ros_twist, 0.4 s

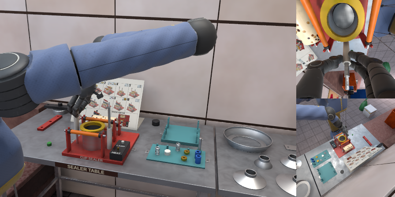R 600 -129 191, 4 44 -90, -98 17 3, 11, tips 0 -17 176, 15 16 178, -15 17 178. Base. Camera -452 -700 659, 93 20 -32, 22 -97 4

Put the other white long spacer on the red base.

twist: {linear: {x: 0.000, y: 0.000, z: -0.160}, angular: {x: 0.00, y: 0.00, z: 0.00}}
gripper: {position: 0.000}
thumb: {thumb_x: 0.000, thumb_y: 0.000, thumb_z: 0.000}
index: {index_x: 0.000, index_y: 0.000, index_z: 0.000}
middle: {middle_x: 0.000, middle_y: 0.000, middle_z: 0.000}
cmd_vel: {linear: {x: 0.000, y: 0.000}, angular: {z: 0.000}}
